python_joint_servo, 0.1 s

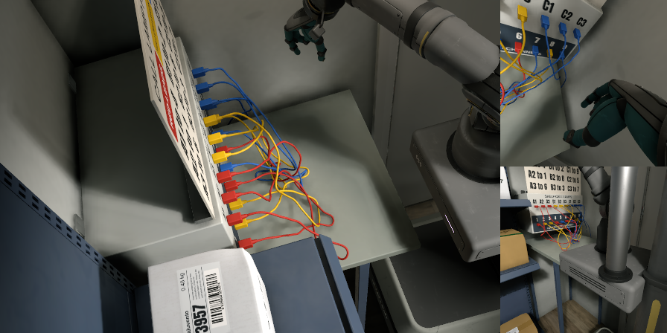R joints 123 -38 62 111 42 65 -19, 357 -213 1136, -12 15 -98, 63 -75 -20, 30, tips 13 10 104, 13 68 105, 5 36 63. Torso joints 578. Base. Camera 506 491 1883, 2 -54 -84, -96 22 -17
arm.servo_j([2.150, -0.666, 1.088, 1.929, 0.725, 1.140, -0.335])
arm.gripper.move(0.030)
arm.move_thumb(0.013, 0.010, 0.104)
arm.move_index(0.013, 0.068, 0.105)
arm.move_middle(0.005, 0.036, 0.063)
torso.move(0.578)
base.move(0.000, 0.000, 0.000)

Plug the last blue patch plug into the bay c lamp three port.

arm.servo_j([2.048, -0.635, 0.993, 2.008, 0.653, 1.189, -0.521])
arm.gripper.move(0.029)
arm.move_thumb(0.012, 0.011, 0.104)
arm.move_middle(0.005, 0.037, 0.062)
